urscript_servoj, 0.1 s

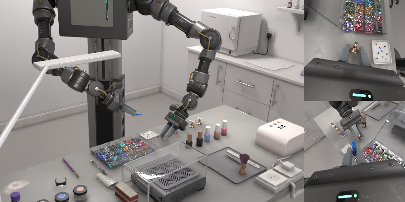R joints 44 -9 -72 60 -47 -3 -153, 399 258 153, -19 81 -56, 97 22 -1, 14. L joints 41 65 -110 86 12 11 -128, 393 404 34, 44 -53 -73, -79 -62 -2, 28. Torso joints 885. Camera 1917 519 846, -92 -11 -38, -13 99 3
servoj([0.7758, -0.1591, -1.2650, 1.0396, -0.8185, -0.0531, -2.6687]) # right
rq_move(223) # right
servoj([0.7125, 1.1340, -1.9265, 1.5023, 0.2120, 0.1952, -2.2398]) # left
rq_move(191) # left
set_torso([0.885])

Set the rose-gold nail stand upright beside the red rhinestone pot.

rq_move(233) # right
servoj([0.6790, 1.1017, -1.9349, 1.4484, 0.2895, 0.2294, -2.1907]) # left
rq_move(202) # left
